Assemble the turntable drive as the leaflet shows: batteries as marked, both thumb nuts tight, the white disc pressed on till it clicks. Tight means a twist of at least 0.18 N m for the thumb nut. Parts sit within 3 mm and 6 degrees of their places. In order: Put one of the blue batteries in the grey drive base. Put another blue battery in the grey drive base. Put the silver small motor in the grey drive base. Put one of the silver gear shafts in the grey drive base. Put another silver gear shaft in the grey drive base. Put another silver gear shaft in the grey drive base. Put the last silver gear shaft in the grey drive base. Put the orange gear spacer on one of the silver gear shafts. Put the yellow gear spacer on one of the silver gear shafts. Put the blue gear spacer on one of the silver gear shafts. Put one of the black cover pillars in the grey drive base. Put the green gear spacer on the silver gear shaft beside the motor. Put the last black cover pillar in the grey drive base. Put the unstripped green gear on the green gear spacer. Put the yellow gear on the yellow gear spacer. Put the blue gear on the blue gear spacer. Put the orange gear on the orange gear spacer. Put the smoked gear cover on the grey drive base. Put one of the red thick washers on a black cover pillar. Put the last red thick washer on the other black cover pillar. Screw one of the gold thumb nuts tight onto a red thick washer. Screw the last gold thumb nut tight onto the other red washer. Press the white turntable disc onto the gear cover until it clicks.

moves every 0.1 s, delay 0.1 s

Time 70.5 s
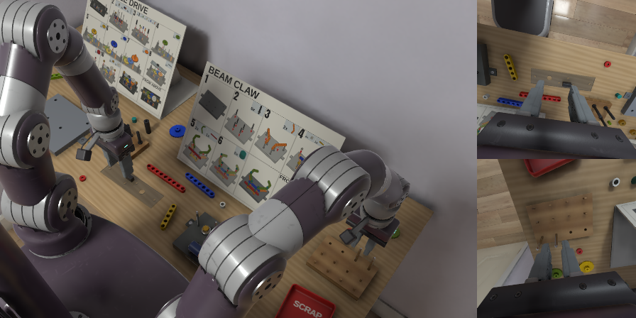C551 R573735377500600499423500563022e534629345 L427724427500600500423500563045e421604399

R499514499
R499511500
R500505500
R500501499
hold
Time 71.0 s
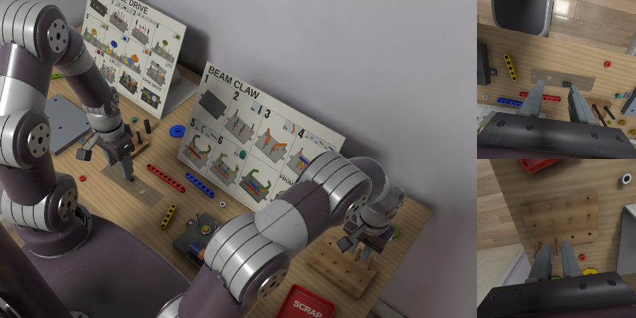C551 R573741377500600499423500563022e536633347 L427724427500600500423500563045e421604399

R499499499500500500478
hold
hold
hold
hold
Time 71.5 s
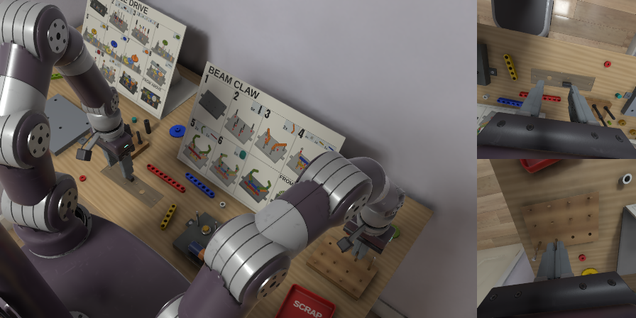C551 R572741377500600499423500563005e536633347 L427724427500600500423500563045e421604399

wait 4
R499499499
hold
hold
hold
R500487499
R499473499
R499458499
R496450499
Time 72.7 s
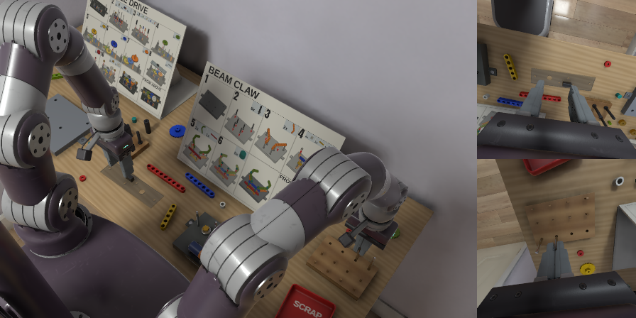C551 R572734377500600500423500563005e535629346 L427724427500600500423500563045e421604399

R487449501
R475454503
R460468504
R448483506
R443494506
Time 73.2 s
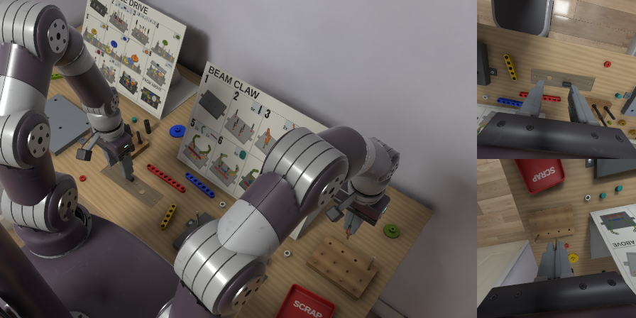C551 R560713378501600500423501563005e523614340 L427724427500600500423500563045e421604399

R443498506
R443500506
R442500506
R441499506
R442499506
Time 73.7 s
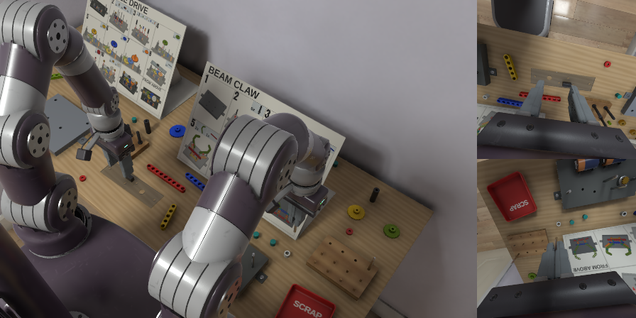C551 R531712382501600499423501563005e507607339 L427724427500600500423500563045e421604399

R442500506
R443502506
R447512506
R454524505
R471538502
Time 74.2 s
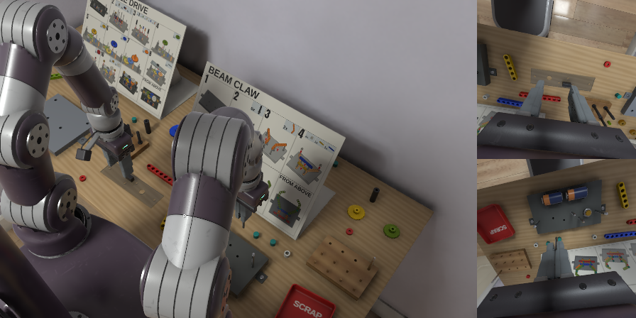C551 R502716385501600499423502563005e494605340 L427724427500600500423500563045e421604399

R487546501
R497542499
R500529499
R500516498
hold
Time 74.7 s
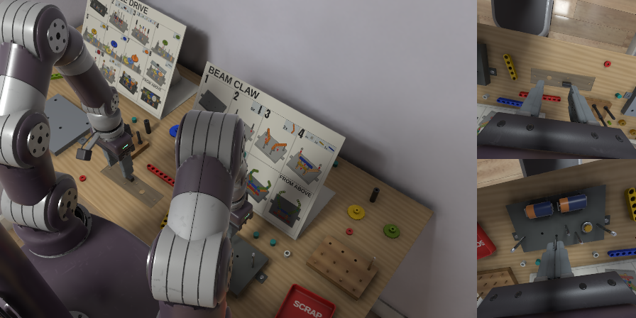C551 R497735386500600499423501563005e492616352 L427724427500600500423500563045e421604399

hold
hold
hold
R500501499
R500504499
R500505499
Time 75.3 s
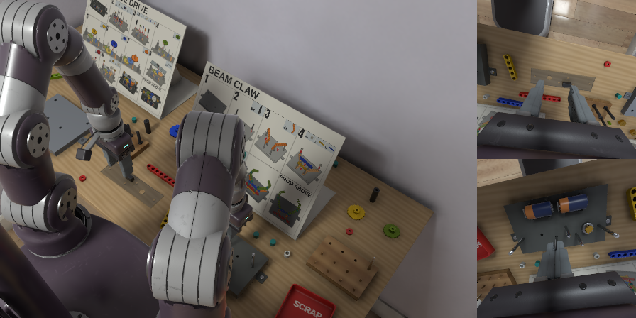C551 R497736386500600499423501563005e492617353 L427724427500600500423500563045e421604399

R500504499
R500504499
R500505499
R500505499
R500504499
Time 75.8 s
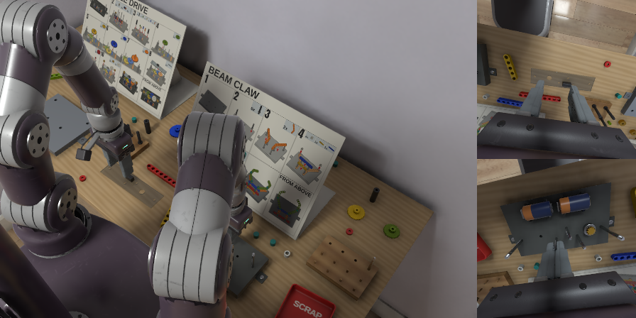C551 R497739386500600499423501563005e492619355 L427724427500600500423500563045e421604399

R500504499
R500504499
R500504499
R500504499
R500503499
